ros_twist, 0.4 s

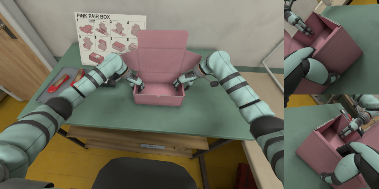R 521 -151 908, 1 -1 -100, 0 100 -1, 29, tips 13 18 104, 18 61 105, 4 60 105. L 519 80 871, 0 1 -100, 0 100 1, 5, tips 13 -31 104, 18 -48 104, 4 -49 104. Base. Head 6 50. Camera 111 7 1408, 58 6 -81, 10 -100 -1

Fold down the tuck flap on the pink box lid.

right_twist: {linear: {x: -0.010, y: 0.031, z: 0.272}, angular: {x: 0.11, y: -0.08, z: -0.67}}
right_gripper: {position: 0.029}
right_thumb: {thumb_x: 0.000, thumb_y: 0.000, thumb_z: 0.000}
right_index: {index_x: 0.000, index_y: 0.000, index_z: 0.000}
right_middle: {middle_x: 0.000, middle_y: 0.000, middle_z: 0.000}
left_twist: {linear: {x: 0.000, y: 0.000, z: 0.000}, angular: {x: 0.00, y: 0.00, z: 0.00}}
left_gripper: {position: 0.000}
left_thumb: {thumb_x: 0.000, thumb_y: 0.000, thumb_z: 0.000}
left_index: {index_x: 0.000, index_y: 0.000, index_z: 0.000}
left_middle: {middle_x: 0.000, middle_y: 0.000, middle_z: 0.000}
cmd_vel: {linear: {x: 0.000, y: 0.000}, angular: {z: 0.000}}
head: {pan: 0.00, tilt: 0.00}
